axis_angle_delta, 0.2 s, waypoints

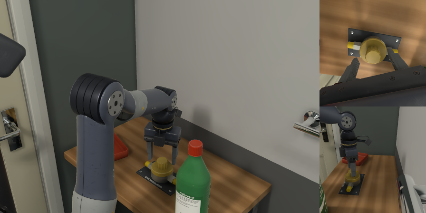R 438 42 84, 0 1 -100, 29 -96 -1, 71. Camera -360 -497 809, 72 50 -48, 57 -82 1

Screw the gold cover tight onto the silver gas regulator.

position: -5.5 -0.6 9.0; rotation: -0.79 -0.13 0.60 0.6; gripper: 8.0
